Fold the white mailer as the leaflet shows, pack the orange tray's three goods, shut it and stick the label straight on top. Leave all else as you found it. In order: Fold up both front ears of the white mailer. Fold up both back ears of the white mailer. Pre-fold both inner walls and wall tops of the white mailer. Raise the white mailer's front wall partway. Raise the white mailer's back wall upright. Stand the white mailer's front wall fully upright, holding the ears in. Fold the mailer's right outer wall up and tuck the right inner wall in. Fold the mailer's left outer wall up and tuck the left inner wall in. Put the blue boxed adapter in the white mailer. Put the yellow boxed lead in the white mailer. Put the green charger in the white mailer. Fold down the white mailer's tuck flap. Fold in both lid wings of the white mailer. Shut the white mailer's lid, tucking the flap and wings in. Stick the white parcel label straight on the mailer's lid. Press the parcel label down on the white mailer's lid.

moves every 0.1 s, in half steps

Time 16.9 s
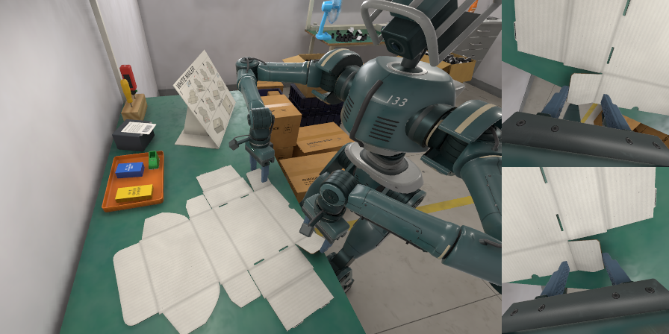C541 R512649408503600494452507587062e500587484 L547647344497600506450493587061e606588293

R520476468 L481476531
R521484466 L480482532
R519494469495498497492 L482492529505502503493
R509512487490498493500 L492508512509502504500
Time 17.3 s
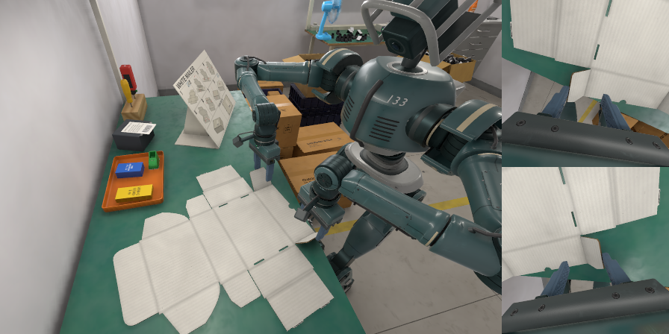C541 R515643403503600494451506587060e499584478 L544641349497600506450494587056e601586295

R498528503485498490487 L503526495514502507492
R502530497484498489500 L500528500516500509500
R513524477484500489492e503510509 L488522521517502507492
R523520460484498489500e499512494 L479518537520502506500
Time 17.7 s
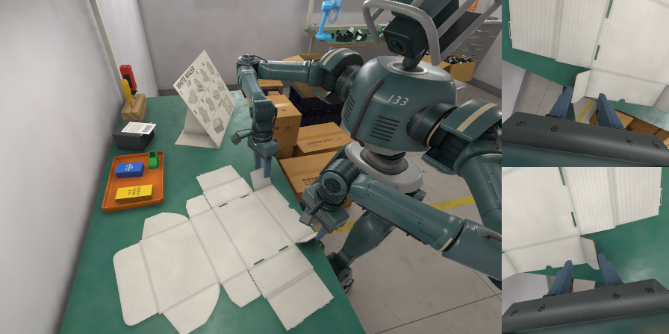C541 R514642404506599488452513587044e500584483 L544641348492599511451487586044e605587293

R529528452482498487490 L473526547522502508490
R491508503503500499500 L496508492499500497500
R477516526510502502510
L500510490
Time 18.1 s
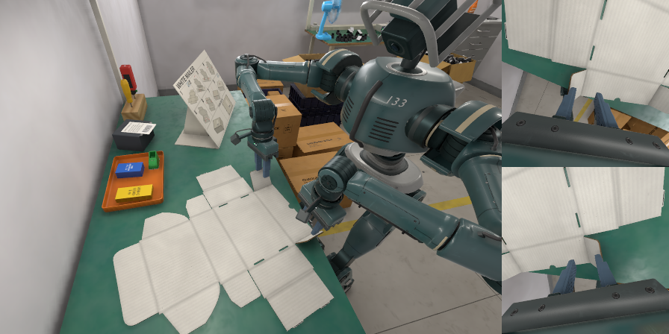C541 R514642402506599489452513587040e499584482 L543641349493599512450486586034e604587294

R503498499
hold
hold
hold
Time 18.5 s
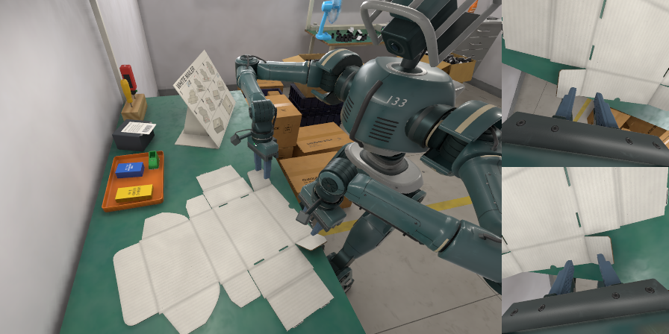C541 R514642402507599487452514587044e500585483 L543640349492599513451485586034e605587294

hold
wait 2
R493498517500498500508 L513498485498500499518
R488498535503496499516 L526498469498500499526
R486508534 L524508468497500498500
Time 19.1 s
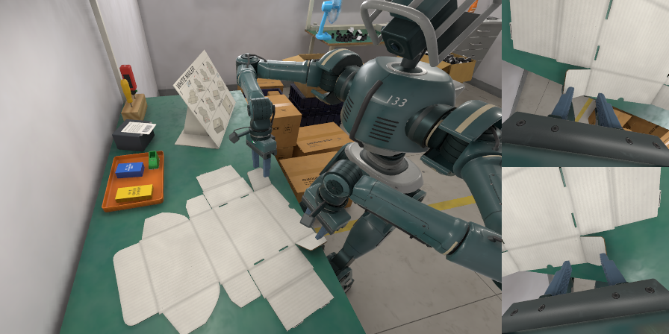C541 R513641406507599488451514586058e501584486 L546640346493599512451486586047e609587292

R488526524503498502500 L516528477497500498500
R493546510 L504548491
R501556498 L499556502
R506538487 L494538513
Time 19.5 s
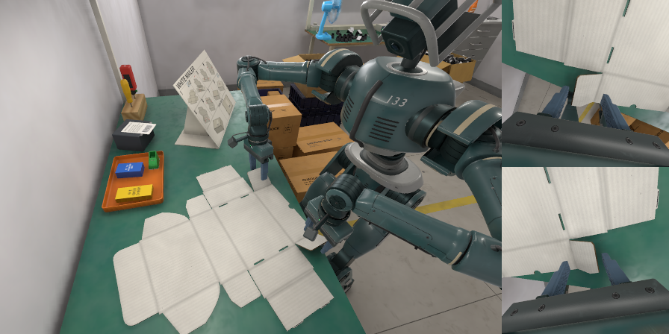C541 R511650409506599489450512586060e501588488 L547649343494599511451487586060e611590292

R511510481 L489510519
R513488477498500499500 L487486523
R514478476497500498494e494486484 L487476523503500502494
R517476473497500498500 L485474526
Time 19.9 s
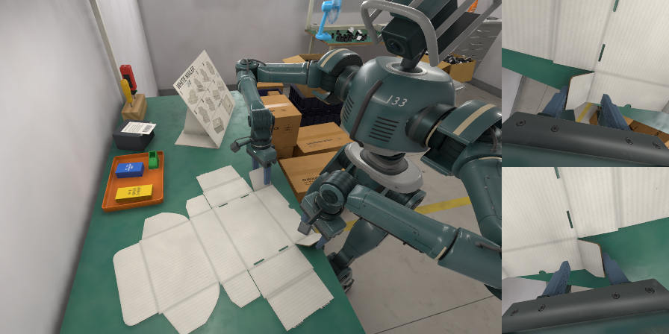C541 R514649404507599488450514586054e500587484 L545648348493599512451486586058e607590293

R519478469495500497488 L482476529505500503484
R515484471491500496500 L481482531508500506500
R515490471486500493489 L483490532514500507488
R521500466481500489500 L479500537519500511500
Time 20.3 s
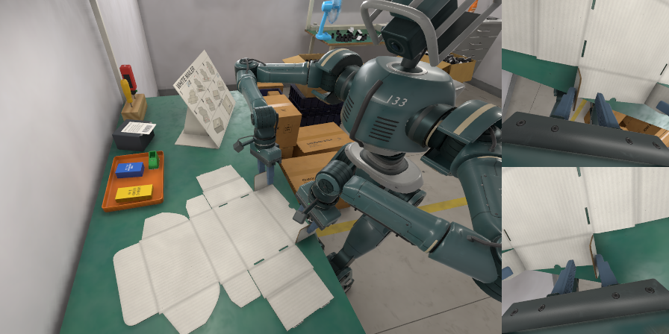C541 R518645397510598482451521585035e499587481 L541644354489598518452479585034e603591295

R524512458477500487500 L475512543523500513500
R523524460477500487500 L476526542523500513500e503524502
R520534468479500488500 L482534534519500511500
R512534479487500494500 L490532522513500506500
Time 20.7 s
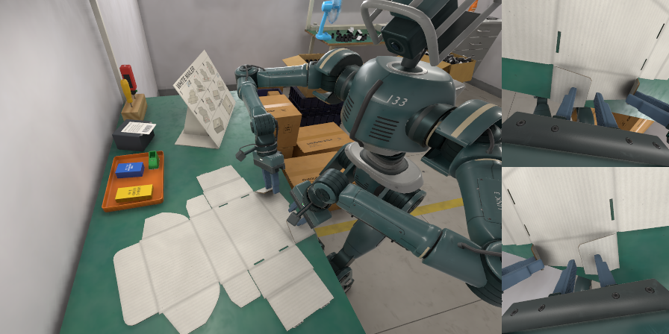C541 R522650389519592466454539580034e500594481 L536648363481592533454461580034e603596295

R508528488495500497500 L494528513507500505500
R505520493497500498500 L497520505503500502500
R502514497 L499514502
L499508502
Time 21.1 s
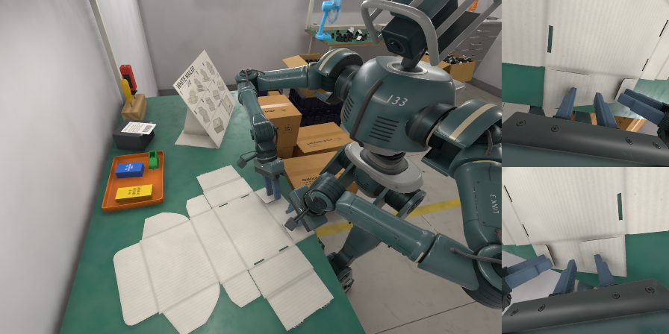C541 R523654387521591463454542578034e501597481 L535653365479591536455458579034e604599296

hold
R500506500
hold
R499500502500500500506 L501498498500500500506
R490466515508500503500 L509466484495500497500
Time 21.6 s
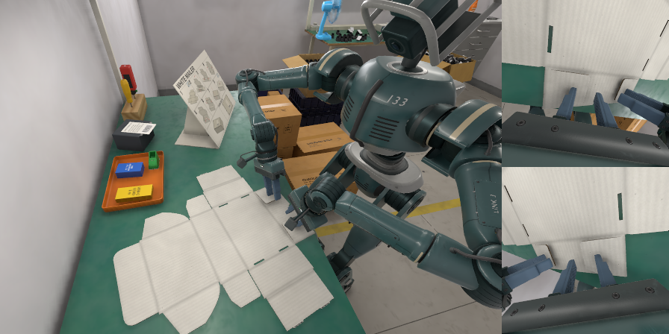C541 R524654387521591463454542578040e501597481 L535653364479591536455458579034e604599296

R479432534514500507511 L518428466487500491516
R474416548519500511500 L526416452481500489500
R464424555521500512511 L528424442479500488511
R442450545514500507500 L510450426486500493500
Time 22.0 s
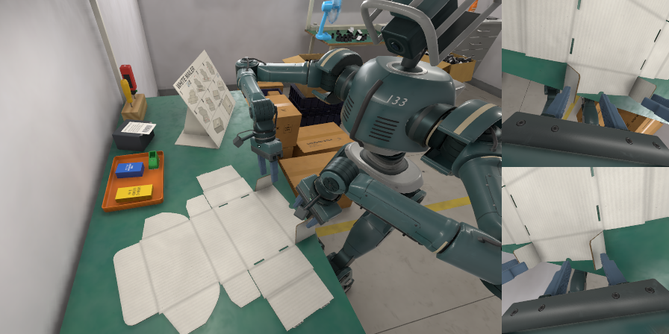C541 R519640395515595474452530582055e500586484 L540638356485595526453470583054e606588293

R420476527e505478525 L484476418
R407496511503500502500 L462496415497500498500
R406506498507500505500 L451506420493500495500
R411516485511500505500 L441518430490500493500e462494513
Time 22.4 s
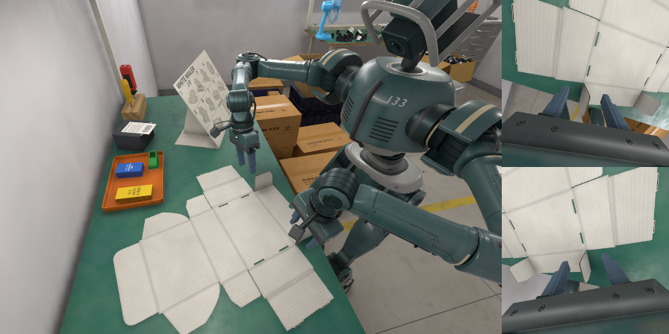C541 R498635400512597480451523584060e500583485 L534634336488597520452477584059e607587293

R413524474513500509500 L434526437486500493500e448496520
R413532467513500509500 L428532443485500494500e441500525
R417534465512500508500 L427534447487500494500
R419532463510500507500 L427532447489500495500
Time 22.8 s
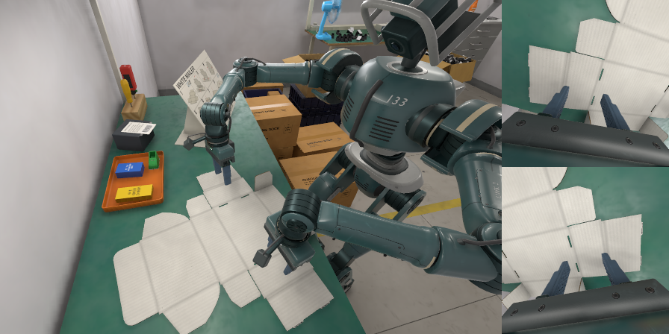C541 R479642394507599489450513586060e498584471 L518640323494599511451488586059e594586298

R422532465505500506500 L429532451492500497500
R430528468502500504500 L438530457
R439524472 L447526464
R455518476 L459520472
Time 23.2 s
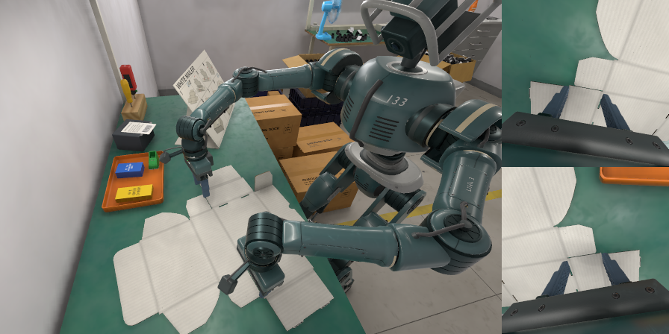C541 R464648387505600493450509586060e499587455 L505646313496600508450491586059e582589307

R470514484 L469512481
R484506491 L484506491
R495502497 L495502497499500502500
hold
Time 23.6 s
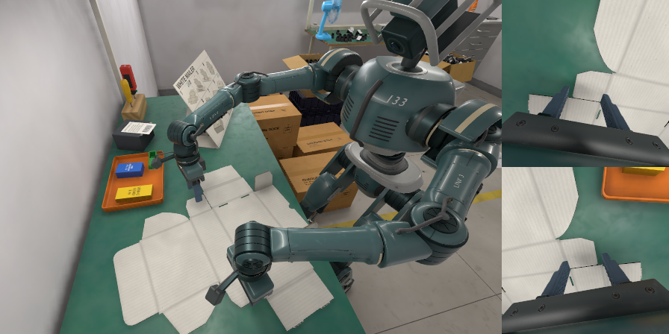C541 R459650385505600492450509586060e500588450 L501648310496600508451491586059e578589310

hold
hold
hold
hold
R500510500 L499510502
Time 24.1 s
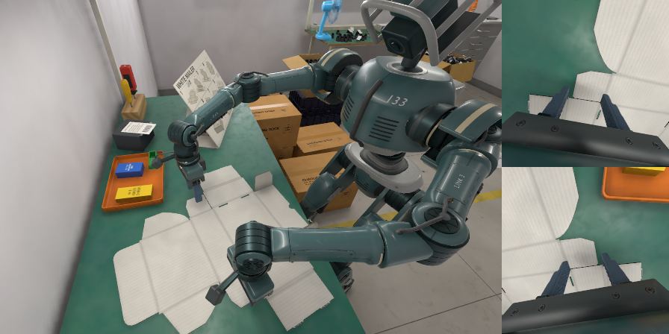C541 R459650385504600492450509586060e500588450 L501648310495600508451491586059e578589310

R500522500 L499522502
R500534500 L499534502
R500540500500502500500 L499540502
R501534498 L499534502
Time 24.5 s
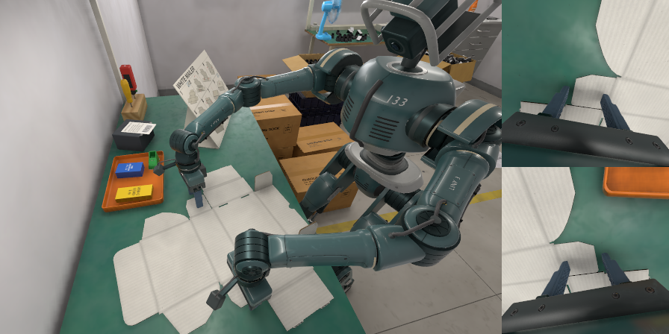C541 R460657385505600493451509587060e501591449 L501656311496600508451491587059e578593311

R501524498 L498524499
R500512500 L501514498
hold
R500510500
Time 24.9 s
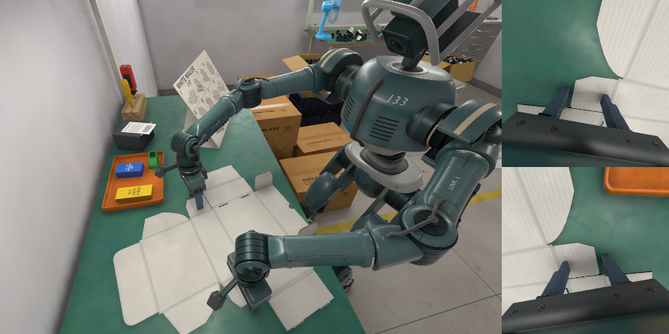C541 R460659385504600493451508587060e501592448 L501657311495600507451492587059e577594312

hold
L500510500
R499506497 L499506502
R502502494 L497502505
R505500489 L494500508
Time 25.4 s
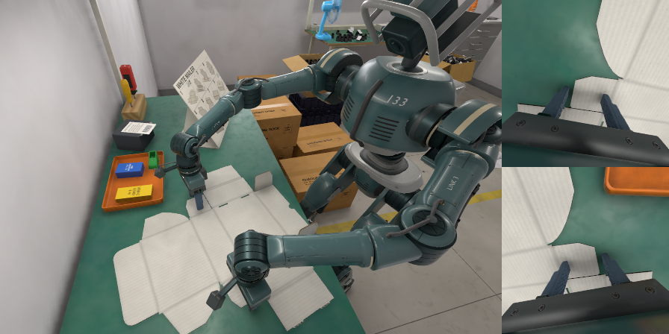C541 R460659385504600493451508587060e501592448 L500657311496600507450492586060e577594312

R509500484 L493500514
R507502486 L491500516
R505500489 L493500514
R506496492 L494496508
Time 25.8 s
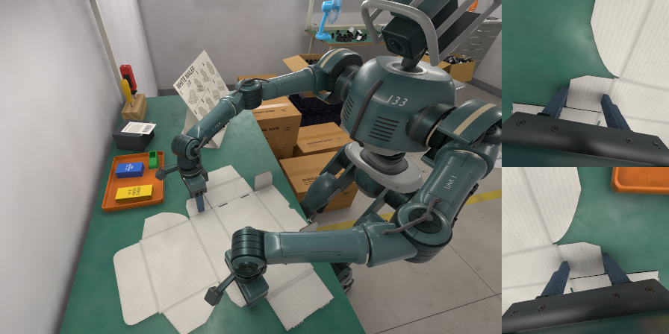C541 R461659383504600493451508587061e502592446 L499657313496600506450492586061e576594313

R506490492 L494490508
R507480490 L495480511
R508474488 L494474513
R507472486 L491472516
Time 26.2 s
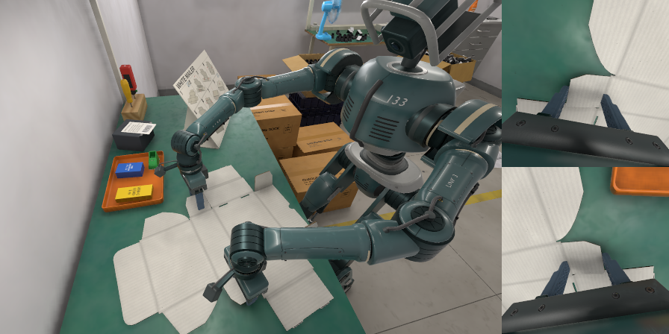C541 R461654383504600494451507587061e501591447 L499653313496600506450493586061e576592313

R510472482 L490470518
R513470477 L487468523503502502500
R515468474 L485470526
R519472469 L483474532
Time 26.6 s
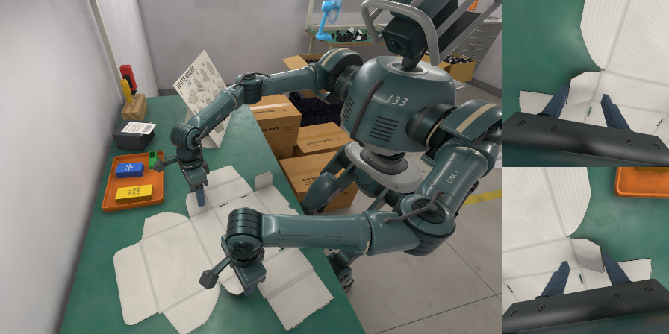C541 R463647379503600494451507587061e501587445 L497646316496600506450493587061e574588314

R520478468 L482478534
R521484466 L481484535
R518494471497498498493 L481492531503502502493
R508510488492498494500 L494510513508502506500
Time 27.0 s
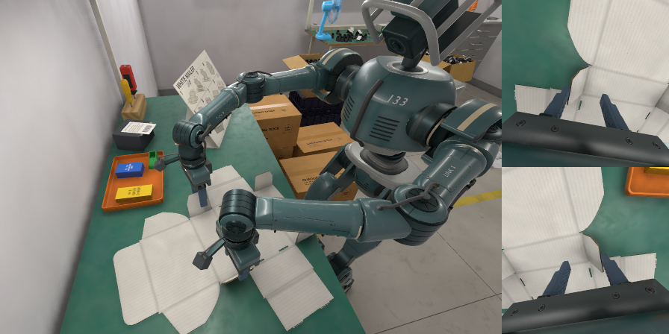C541 R466642374503600493450508587055e502585442 L494640322495600506451492587054e572586317

R498528506487500491490 L502528494514500507491
R500528500487500491500 L500530500515500506500
R512522479488498489493 L488522521515502506492
R523520463488498489500 L479520537515502506500
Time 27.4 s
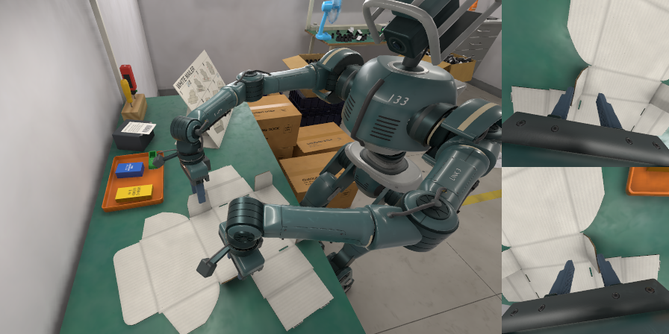C541 R465641375507599485451516586043e501586445 L495640321491599513451484586043e574587314

R527526453486498488491 L473526547517502507491
R530538450481498485500 L472538551523502509500
R527552453478500482500 L473552547526500511500
R523566463478500482500 L478566538525500510500
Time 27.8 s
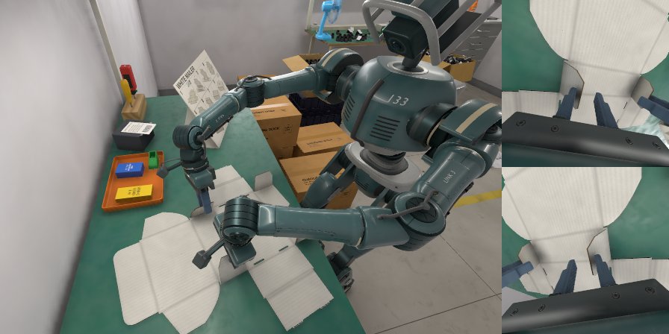C541 R471647365516595473453532582034e502589442 L489645331484595528453468582034e572590316

R517556465477500487500 L478554531524500512500
R513528477485500494500 L488526524515500510500
R508524488492500497500 L495524514
R503522492 L495522507502500501500
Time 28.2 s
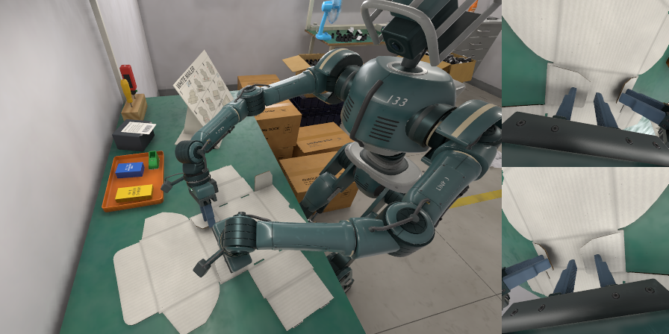C541 R474654360521591464455542579034e504596442 L486652336479591536455458579034e573597317

R501514496 L498516503502500501500
R501506498 L500508500
R500504500
hold
hold
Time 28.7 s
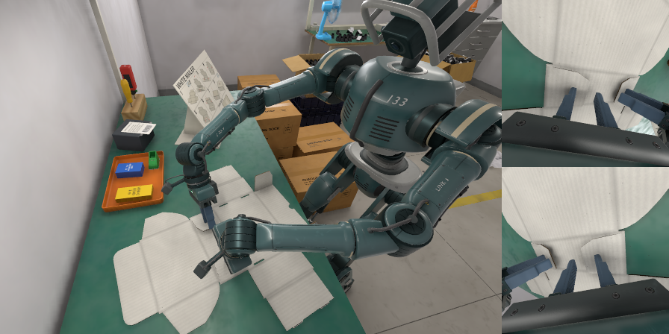C541 R474655360520591463455542579034e504597442 L486653336479591537456458579034e573598318

R491464516506500502506 L509466484493500495506
R481426535514500507516 L519426465487500491516
R470412550518500513500 L528410449481500489500
R471424560521500512540 L534424443479500488540
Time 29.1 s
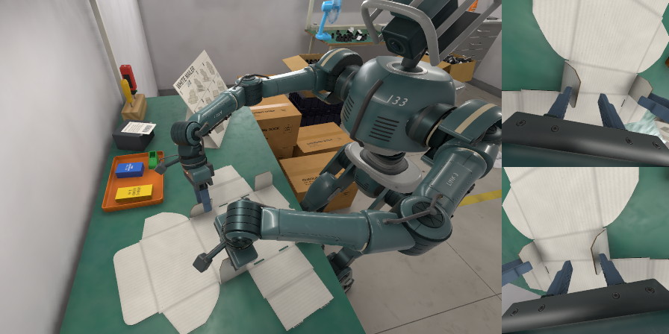C541 R469640368514595473452530583054e502589445 L491638328485595526453470583054e574590314

R476446576514500507540 L552446439486500493540
R486468590508500503540 L571468442493500495540
R498496598511500505532 L584496449490500493533
R509522599516500509500 L589522459484500489500
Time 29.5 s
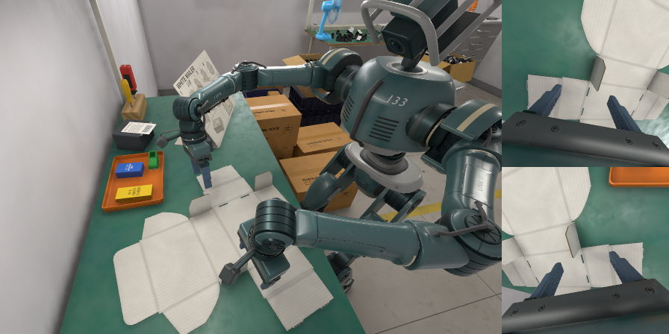C541 R467635388509598482451520585090e498584461 L507633316490598517452480585090e586585303

R516544593520500509500 L588542464482500487500
R517552587520500509500e504504568 L585552469481500489500
R516550579513500506500e507506568 L577550473488500492500e558510472
R514542568 L565542480e555508477
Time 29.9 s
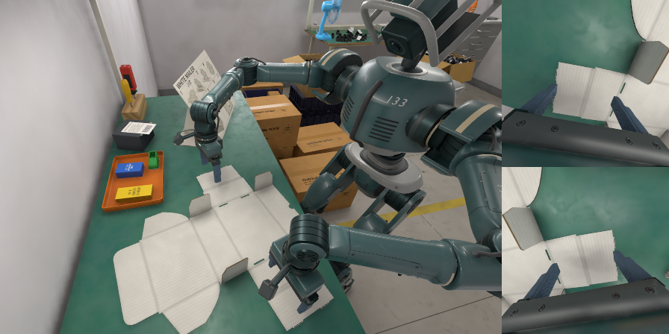C541 R471645407503600494451507587100e499585477 L525643309496600506450493587100e600587295

R512534552 L550534484
R508524535 L535524488
R503514517 L518512495
hold
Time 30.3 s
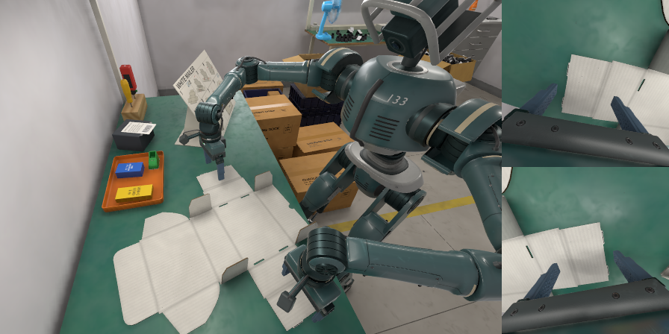C541 R472650414503600494451507587100e500587485 L532648307496600506450493587100e608589293

L500500500
R500500500
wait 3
R500510500 L499510502
R500522500 L499522502
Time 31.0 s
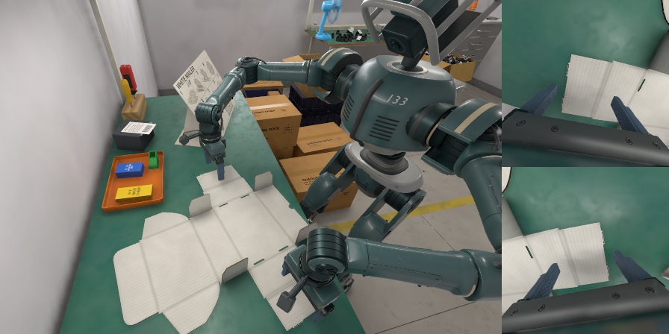C541 R472650414503600494451507587100e500587485 L532649307496600506450493587100e608589293

R503534499 L499534502
R503538499 L500540500500502500500
R501534498 L498536499
R501526498 L499528502
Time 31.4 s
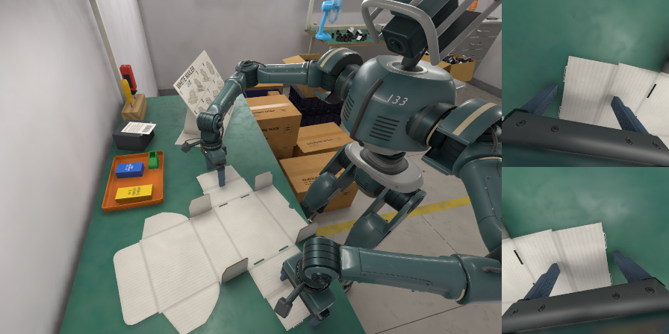C541 R473658414503600494451507587100e500590484 L531656307497600506451493587100e607592293

L500514500
L500512500500500500500
hold
R503510499
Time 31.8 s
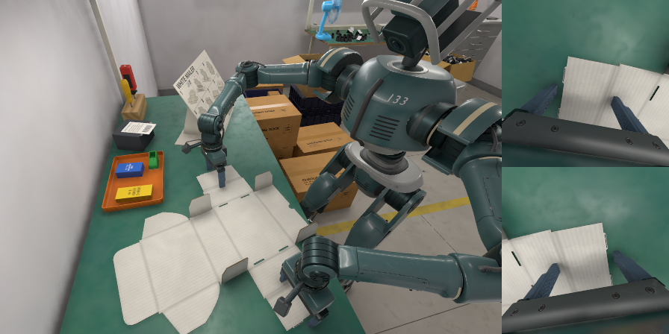C541 R473658414502600495451506587100e500590483 L531657307496600504451495587100e607592294

hold
L501508503
R502504497 L499504504
R505500493 L497500508
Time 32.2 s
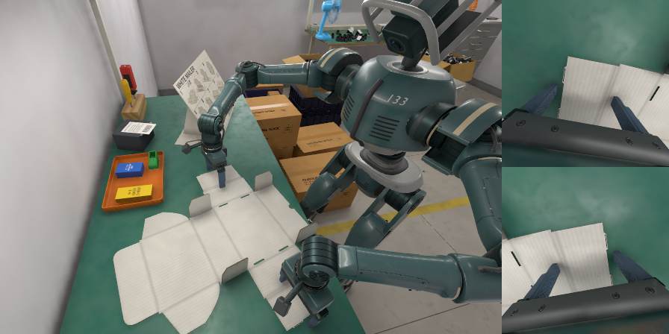C541 R473658414502600495450505587100e500590483 L531657307497600504451495587101e606592294

R508500488 L495500511
R509500487 L493500514
R506500487 L494500513
R504500491 L495500511
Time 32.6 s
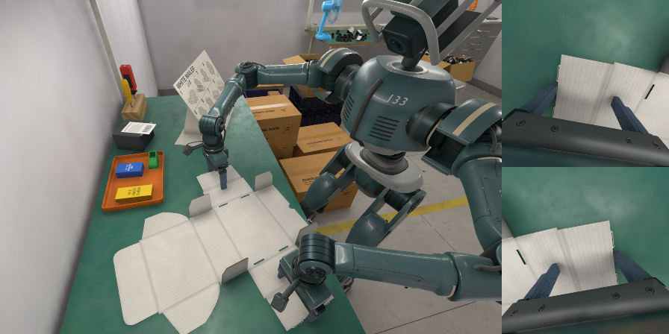C541 R474658411503600494451506587100e500590482 L530657310497600505451494587101e605593294

R502498494 L495498507
R503492495 L495492507
R505484493 L495484507
R506478492 L496478509
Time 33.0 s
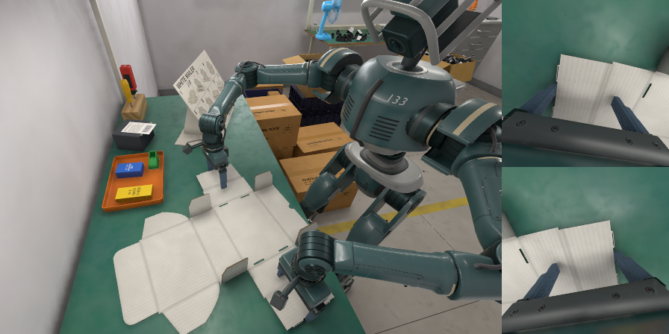C541 R475656411503600495451506587101e500590482 L530655310497600505451494587102e605592294

R506472487 L494472513
R509468484 L491468516
R512466479 L488466521
R514466476 L486466524
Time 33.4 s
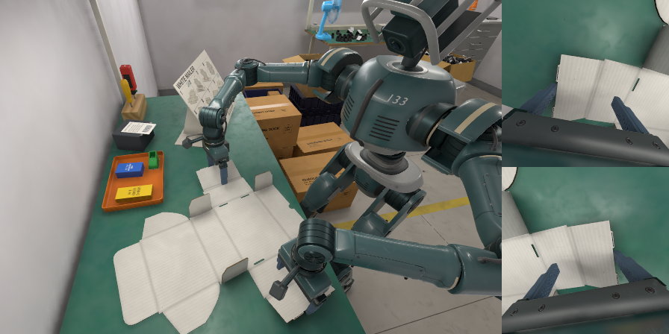C541 R475649409502600495451505587101e500587481 L529648312497600504450495587102e604590294

R518466471 L482466529
R519468469 L481468531
R520476468 L480476532
R515488474 L483488527
